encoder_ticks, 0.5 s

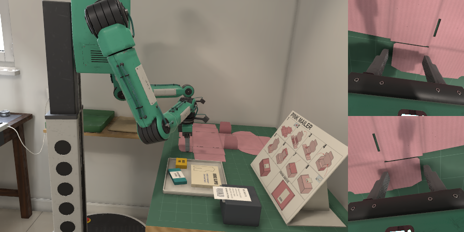R joints 22 6 -62 88 19 -89 73, 432 59 24, 8 4 -100, -19 -98 -5, 70. L joints 4 22 -3 91 26 -90 -8, 496 371 23, 6 -8 -100, -19 -98 6, 70. Torso joints 794. Base. Camera 134 -1263 577, 16 94 -29, 99 -15 5
2301,2112,1340,3048,2265,1033,2875,70,2088,2301,2013,3089,2349,1023,1962,70,794,0,0,2048

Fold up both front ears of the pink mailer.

2298,2109,1339,3028,2264,1050,2870,70,2091,2298,2009,3068,2346,1039,1957,70,794,0,0,2048
